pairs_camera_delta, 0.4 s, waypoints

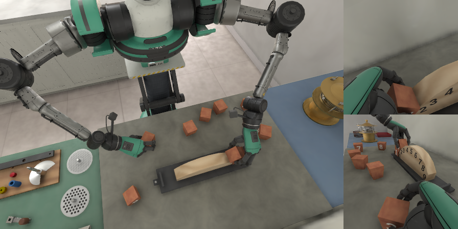R -116 119 759, 33 1 94, 89 34 -31, 54, tips 15 13 124, 24 82 126, 6 81 125, -10 40 66, -21 39 60. L 259 167 680, -32 63 71, -30 -78 55, 48, tips 14 -12 124, 23 -75 125, 6 -75 125, -10 -43 56, -22 -42 51. Base. Camera 759, -1 -51 -86

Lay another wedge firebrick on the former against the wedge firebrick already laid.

R: position x=+1 y=+3 z=+11 rotation rx=-0.1 ry=+0.1 rz=+0.1 grip=-22 thumb thumb_x=+0 thumb_y=+14 thumb_z=-2 index index_x=-1 index_y=-9 index_z=-1 middle middle_x=+0 middle_y=-9 middle_z=-1 ring ring_x=+0 ring_y=+1 ring_z=-1 little little_x=+0 little_y=+1 little_z=-1 | L: position x=-1 y=+0 z=+1 rotation rx=+0.1 ry=+0.1 rz=+0.0 grip=+16 thumb thumb_x=+2 thumb_y=+7 thumb_z=+0 index index_x=+0 index_y=-12 index_z=+0 middle middle_x=+0 middle_y=-11 middle_z=+0 ring ring_x=+0 ring_y=+1 ring_z=+2 little little_x=+1 little_y=+1 little_z=+1 | base forward=+0 left=+0 turn_left=+0.0
